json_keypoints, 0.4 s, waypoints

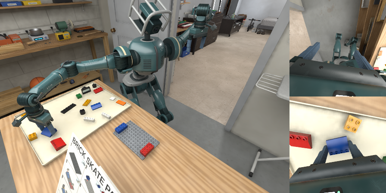R 212 -742 24, 0 0 -100, -77 -64 0, 63. L 296 192 321, 0 0 -100, 0 -100 0, 110. Base. Camera 913 -559 626, -68 41 -60, 52 85 0
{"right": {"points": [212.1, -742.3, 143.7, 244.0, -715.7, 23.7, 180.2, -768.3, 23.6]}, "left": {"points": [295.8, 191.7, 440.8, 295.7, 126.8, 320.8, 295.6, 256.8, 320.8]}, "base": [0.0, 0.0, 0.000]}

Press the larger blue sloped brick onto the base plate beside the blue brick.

{"right": {"points": [216.9, -734.6, 159.3, 244.4, -710.3, 39.4, 189.3, -758.2, 39.3]}, "base": [0.0, 0.1, 0.000]}
